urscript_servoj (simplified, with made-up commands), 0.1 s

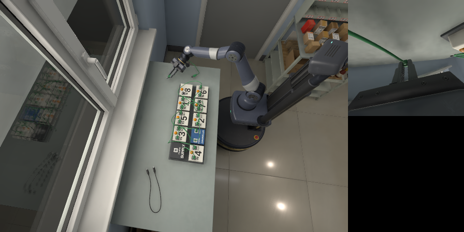R joints 21 47 63 61 61 82, 699 -67 827, 56 60 -57, -74 67 -3, 12. Torso joints 277. Base. Camera 565 715 1935, 5 -38 -93, -99 -13 -1
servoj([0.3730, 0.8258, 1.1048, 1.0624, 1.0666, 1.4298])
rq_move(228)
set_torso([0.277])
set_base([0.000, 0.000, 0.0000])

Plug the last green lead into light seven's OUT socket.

servoj([0.3673, 0.7594, 1.0869, 1.0081, 1.1317, 1.3464])
rq_move(254)
